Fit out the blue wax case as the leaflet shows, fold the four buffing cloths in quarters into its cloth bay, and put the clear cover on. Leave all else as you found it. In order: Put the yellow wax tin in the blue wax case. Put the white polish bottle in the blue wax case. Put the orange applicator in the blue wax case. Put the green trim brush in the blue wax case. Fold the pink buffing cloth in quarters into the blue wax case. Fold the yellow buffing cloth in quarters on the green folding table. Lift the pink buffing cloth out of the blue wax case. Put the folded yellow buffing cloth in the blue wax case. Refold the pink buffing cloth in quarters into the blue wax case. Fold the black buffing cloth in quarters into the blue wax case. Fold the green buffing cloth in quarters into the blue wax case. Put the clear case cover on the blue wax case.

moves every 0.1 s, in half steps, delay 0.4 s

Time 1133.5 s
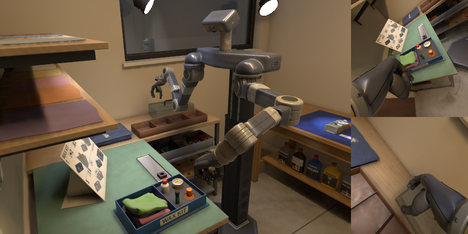C521 R460634728500600500423500564056t515511624i524582626m506583625r490540566l479539560e501630658 L527627427500600500574501433000t521456580i518453624m506456575r490460566l478461559e600575459

R530500557502516500500
R518500534502510498500
hold
R504498501
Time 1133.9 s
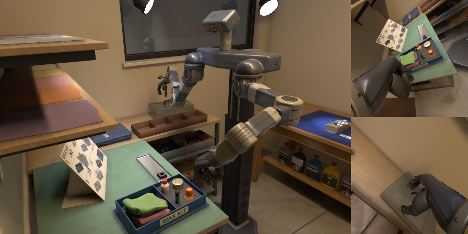C521 R470635747500600500437500577056t515511624i524582626m506583625r490540566l479539560e497623665 L527627427500600500574501433000t521456580i518453624m506456575r490460566l478461559e600575459

R502498498500500500500
R502500500
hold
R506502511500502500500
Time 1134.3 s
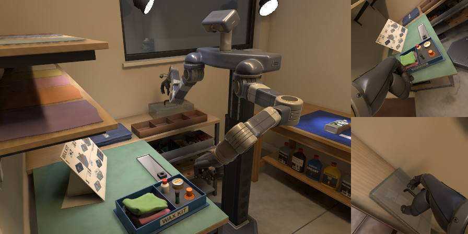C521 R473635753500600500441500581056t515511624i524582626m506583625r490540566l479539560e497621667 L527627427500600500574500433000t521456580i518453624m506456575r490460566l478461559e599575459

R510506522500504500500
R513512535500508500500e487482512
R515514546500508500500e487476516
R514516552500508500500
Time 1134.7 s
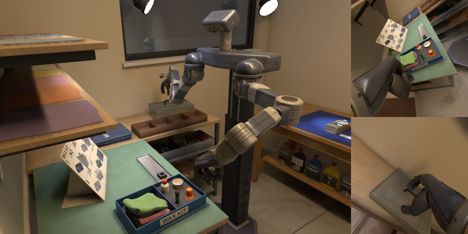C521 R473635753501600500442500581056t515511624i524582626m506583625r490540566l479539560e498621668 L527627427500600500574500433000t521456580i518453624m506456575r490460566l478461559e600575459

R520516555502510500500
R520518553502512500500
R518520553502512500500
R515528548502510500500
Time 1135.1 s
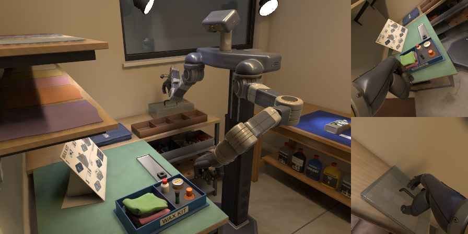C521 R476638763501600500446501584056t515511624i524582626m506583625r490540566l479539560e496616672 L527627427500600500574500433000t521456580i518453624m506456575r490460566l478461559e600575459

R512536541502508502500
R510534533500506500500
R508526522500504500500
R504516511
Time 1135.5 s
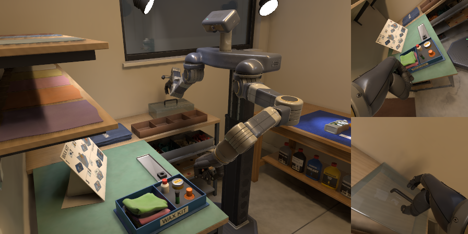C521 R479643774501600500453500589056t515511624i524582626m506583625r490540566l479539560e499610678 L527627427500600500574500433000t521456580i518453624m506456575r490460566l478461559e599575459

hold
hold
R502498500
Rt500502500i500499500m500498500
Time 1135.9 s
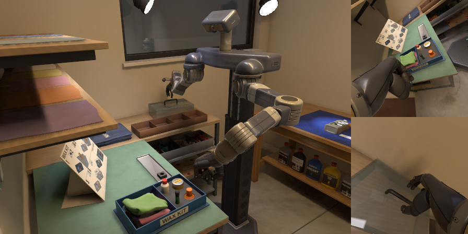C521 R480649779500600500456500590056t515511624i524582626m506583625r490540566l479539560e502607681 L527627428500600500574500433000t521456580i518453624m506456575r490460566l478461559e599575459

R506506501t500505500i500495500m500495500
R512514502500502500500m500495500
R512520500t500505500i500495500m500495500
R506522499t500504500i500496500m500496500
R502522500t500502500i500498500m500499500
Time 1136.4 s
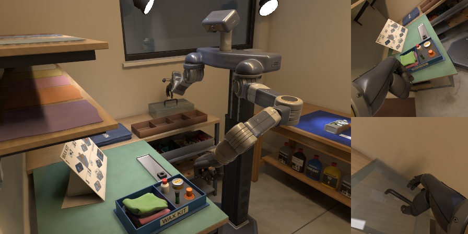C521 R480650779500600500456500590053t515513624i524581626m506581625r490540566l479539560e502607681 L527627427500600500574500433000t521456580i518453624m506456575r490460566l478461559e599575459

R502522500t500499500i500499500m500499500
R502518500t500502500i500498500m500498500
R502514500t500501500i500499500m500499500
R502508500t500504500i500498500m500498500
